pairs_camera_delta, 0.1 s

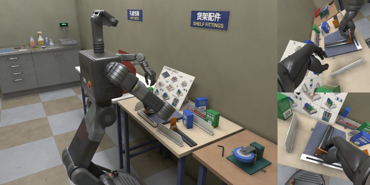R 61 116 1609, -20 81 55, 93 -3 38, 0, tips 18 38 123, 26 51 124, 7 52 123, -10 43 56, -22 42 51. L 88 -69 1750, 2 93 37, -74 -23 63, 22, tips 15 -28 124, 24 -65 125, 6 -65 125, -10 -40 66, -22 -39 60. Base. Camera 786, -2 -93 -37

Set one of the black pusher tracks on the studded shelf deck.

R: position x=+0 y=+0 z=+0 rotation rx=-0.1 ry=-0.1 rz=+0.1 thumb thumb_x=+2 thumb_y=+26 thumb_z=-12 index index_x=-6 index_y=-15 index_z=-8 middle middle_x=-1 middle_y=-9 middle_z=-4 ring ring_x=+0 ring_y=+0 ring_z=+0 little little_x=+1 little_y=-1 little_z=+1 | L: position x=+0 y=+0 z=+0 rotation rx=+0.0 ry=+0.0 rz=+0.0 grip=+1 thumb thumb_x=+0 thumb_y=+0 thumb_z=+0 index index_x=+0 index_y=+0 index_z=+0 middle middle_x=+0 middle_y=+0 middle_z=+0 ring ring_x=+0 ring_y=+0 ring_z=-1 little little_x=+0 little_y=+0 little_z=-1 | base forward=+0 left=+0 turn_left=+0.0
